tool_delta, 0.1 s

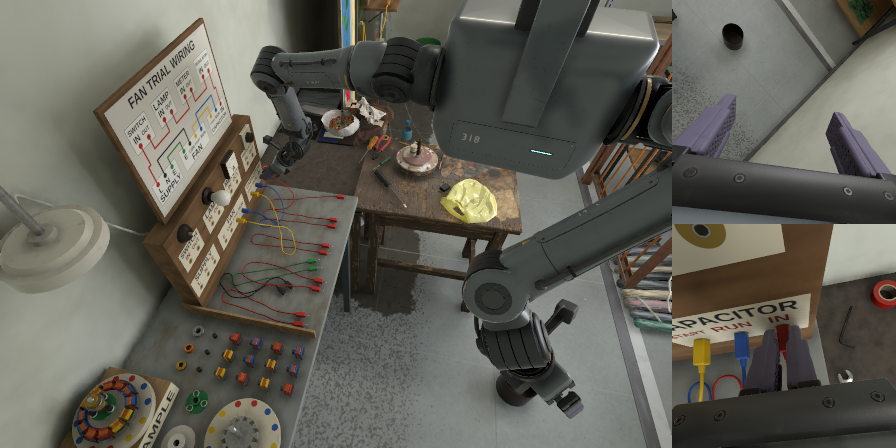R -303 941 1057, -68 71 16, 23 0 97, 12. L 322 653 205, 52 85 2, 39 -22 -89, 94. Camera 1040, -3 76 65, 100 4 0

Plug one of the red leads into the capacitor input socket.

R500500500500501500515 L500500500500500500500
